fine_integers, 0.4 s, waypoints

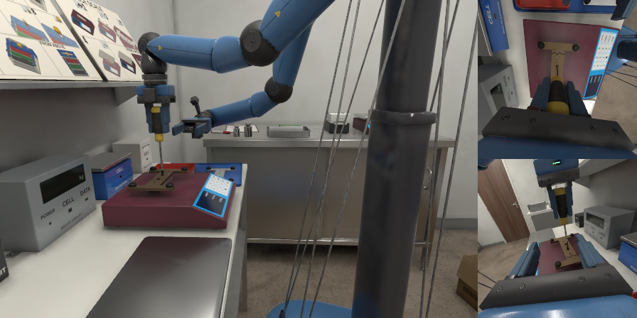R 472 -252 211, 40 91 -6, 91 -40 0, 70. L 547 -138 239, 0 0 -100, -94 35 0, 31. Base. Camera 463 740 363, -16 -96 -25, -99 17 -1
47214,-25171,21092,-15625,-10194,-14707,7010,54740,-13768,23880,-17853,25838,79,3089,0,0,0

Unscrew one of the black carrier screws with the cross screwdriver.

47267,-25178,21064,-15627,-10187,-14701,7010,54594,-13704,24365,-10199,29710,-1,0,6,2,4
